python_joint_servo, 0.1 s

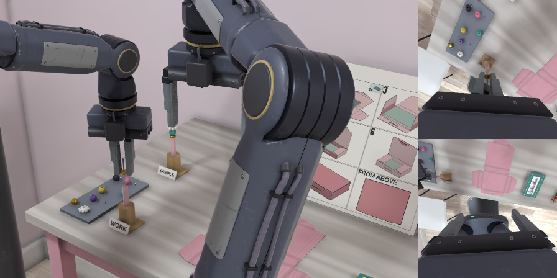R joints -31 13 9 79 -18 101 38, 367 -87 305, 0 0 -100, 0 -100 0, 110. L joints -21 27 -4 88 -18 72 37, 476 133 130, 0 0 -100, 23 -97 0, 13. Torso joints 397. Base. Camera -455 -413 717, 83 33 -44, 36 -93 -1
right.servo_j([-0.542, 0.227, 0.152, 1.382, -0.306, 1.757, 0.671])
right.gripper.move(0.110)
left.servo_j([-0.358, 0.471, -0.063, 1.535, -0.317, 1.261, 0.646])
left.gripper.move(0.013)
torso.move(0.397)
base.move(0.000, 0.000, 0.000)

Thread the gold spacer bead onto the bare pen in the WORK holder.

left.servo_j([-0.345, 0.491, -0.069, 1.578, -0.322, 1.192, 0.649])
left.gripper.move(0.010)
